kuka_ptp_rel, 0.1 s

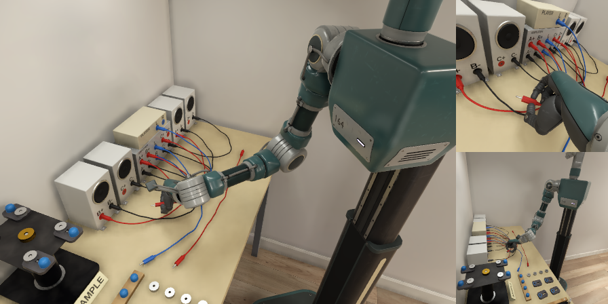R joints 3 12 -20 95 -35 -92 120, 481 -245 57, 39 -10 -92, -7 -99 8, 2, tips 18 34 106, 18 57 107, 7 45 63, -10 43 57, -22 41 51. Torso joints 875. Base. Camera 475 440 776, -22 -77 -60, -97 25 4

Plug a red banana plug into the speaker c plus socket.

PTP_REL {A1 2.71, A2 -0.87, A3 0.64, A4 -3.68, A5 -0.14, A6 -2.03, A7 1.93}
GRIP(0.0)
